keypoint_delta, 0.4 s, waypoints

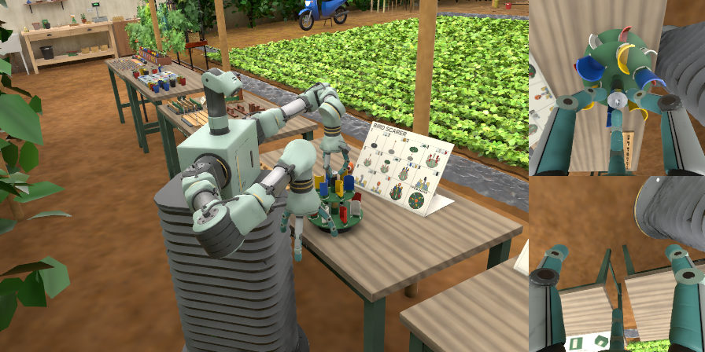R 50 665 1018, 1 100 0, 30 0 96, 142, tips 0 -82 147, 71 41 147, -71 41 147. L 196 714 1531, 0 100 0, -56 0 -83, 33, tips 0 25 146, 21 -13 147, -21 -12 147. Base. Camera 942, -4 42 91, 100 9 0

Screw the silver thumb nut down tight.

R500500500 L497500499553501492447500509t500501500i500500500m500500500 B500500500
